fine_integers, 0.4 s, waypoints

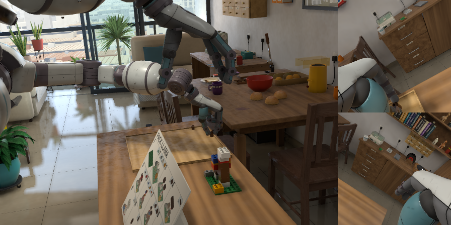R 603 -348 498, 0 0 -100, 100 0 0, 119, tips 21 -14 152, 30 130 154, 6 130 155. L 834 290 117, 0 -1 -100, -100 -4 0, 1, tips 21 -42 153, 24 -72 155, 9 -55 79. Base. Camera 391 -1149 684, 17 94 -30, 98 -21 -7
60267,-34824,49822,-22200,-22200,58,11900,2129,-1356,15192,2995,12957,15361,574,13025,15452,83432,28965,11723,22614,-21745,143,137,2089,-4169,15306,2410,-7186,15500,858,-5506,7918,0,0,0

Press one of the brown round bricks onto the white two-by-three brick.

60262,-34798,49932,-22202,-22209,32,11900,2124,-1353,15192,2996,12954,15362,572,13023,15453,80530,14686,17117,22116,-22226,127,0,2239,-5429,14907,2618,-5966,15091,857,-5511,7912,4,-2,-1
